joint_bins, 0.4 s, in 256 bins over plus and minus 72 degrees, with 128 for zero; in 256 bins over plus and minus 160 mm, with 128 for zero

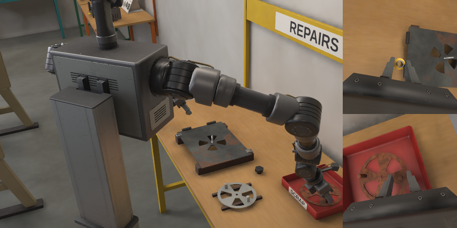R joints 49 67 -111 76 -10 -27 -41, 413 -664 38, 37 -35 -86, -69 -72 0, 36. L joints 61 16 -81 57 -43 -13 -112, 675 89 134, 35 -38 -86, -73 -68 0, 29. Torso joints 931. Base. Camera -863 -826 1095, 73 49 -48, 51 -85 -9

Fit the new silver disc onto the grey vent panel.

134 139 130 150 122 118 123 84 128 128 128 128 128 128 128 0 128 128 128 128
